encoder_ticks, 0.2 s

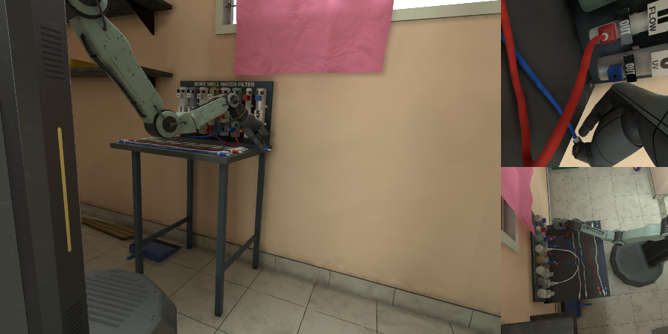R joints 27 31 82 -17 -65 -32, 692 -397 737, -8 -60 -79, 99 -14 0, 3, tips 20 40 148, 21 72 150, 8 53 90, -13 48 80. Torso joints 449. Base. Camera -565 -648 887, 95 23 -20, 24 -97 5
2354,2395,2986,1857,1309,1687,3,20,40,148,21,72,150,8,53,90,-13,48,80,449,0,0,2048

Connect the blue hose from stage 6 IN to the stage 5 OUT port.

2382,2413,2962,1909,1303,1674,10,20,35,148,21,77,150,8,53,90,-13,48,80,449,0,0,2048
